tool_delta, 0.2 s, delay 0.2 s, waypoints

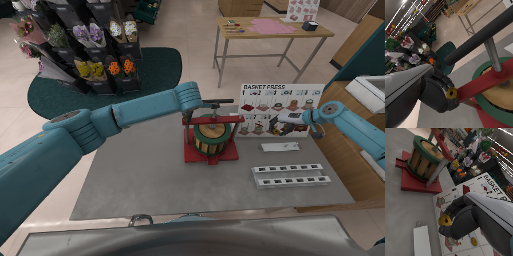R 410 553 398, 0 100 0, -71 0 70, 25, tips 15 27 124, 24 68 126, 6 67 125. L -24 448 398, 0 100 0, 27 0 -96, 26, tips 15 -25 124, 24 -66 125, 7 -67 124. Base. Head -3 53. Camera 696, 0 80 60, 100 0 0

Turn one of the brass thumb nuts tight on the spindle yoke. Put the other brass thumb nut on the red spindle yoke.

R522528461499500481486t501513497i499494499m500494498 L501500499500500500486t501488498i500505499m500504499 B500500500 E502500
